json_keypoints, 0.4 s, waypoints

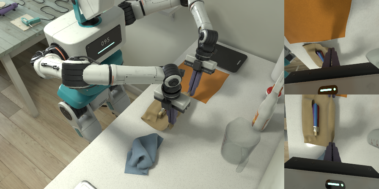R 538 -42 990, 4 8 -100, 100 3 4, 2. L 506 156 965, 5 -42 -90, 100 6 3, 4. Base. Camera 864 -595 1837, -44 51 -74, 77 64 -3
{"right": {"points": [533.6, -51.5, 1109.6, 526.7, -42.2, 989.6, 549.1, -41.6, 990.5]}, "left": {"points": [499.0, 206.8, 1073.7, 517.4, 156.7, 965.5, 493.9, 155.3, 964.7]}, "base": [0.0, 0.0, 0.000]}

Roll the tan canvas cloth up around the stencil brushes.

{"right": {"points": [564.0, -51.7, 1069.4, 555.2, -42.0, 949.7, 575.2, -41.4, 950.0]}, "left": {"points": [518.2, 218.8, 1047.9, 533.2, 157.9, 945.0, 511.1, 156.8, 944.8]}}
